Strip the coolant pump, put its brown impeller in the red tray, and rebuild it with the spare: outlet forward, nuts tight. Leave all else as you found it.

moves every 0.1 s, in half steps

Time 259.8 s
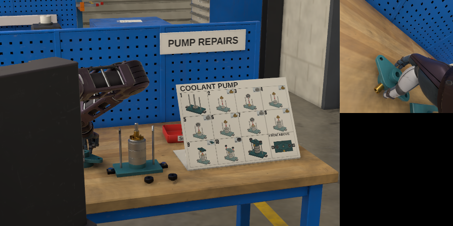C518 R425671670500600500508500600067t513500604i520578605m505580605r492534556l482533550e470589614

R497512499t500505500i500495500m500495500
Rt500506500i500495500m500495500
Ri500495500m500495500
Rt500505500i500499500m500495500
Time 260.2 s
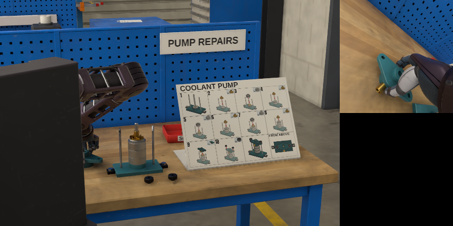C518 R425673670500600500508500600056t513505604i520574605m505574605r492534556l482533550e469590615

Rt500499500m500495500
R499500498t500506500i499496500m500497500
Rt501521498i499489500m500491499r500500498l501500498
Rt502535493i499482499m500485497
Rt503539491i499480498m500482496r500500497
Rt503539490i498479497m500480495l500500498
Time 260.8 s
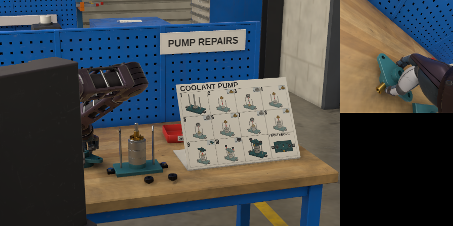C518 R425673670500600500508500600052t513508605i521572605m505572605r492534553l483533548e469590615

Rr500500498
Ri498479497r500500498l500500498
Rt503539489r500500498l501500498
R499494498
R499482498r499500498l500500498
R502462499
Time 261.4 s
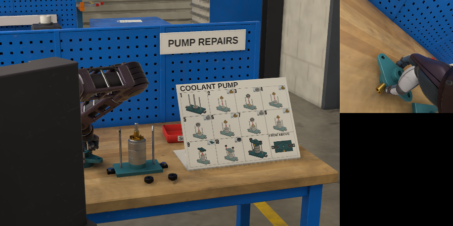C518 R425672670500600499508501600052t513507605i521572605m505571605r492534550l483533545e470590614

R504436498r500500498
R512410493502494499500
R527396490500482500500r500501498l500501499
R543394486500474500500
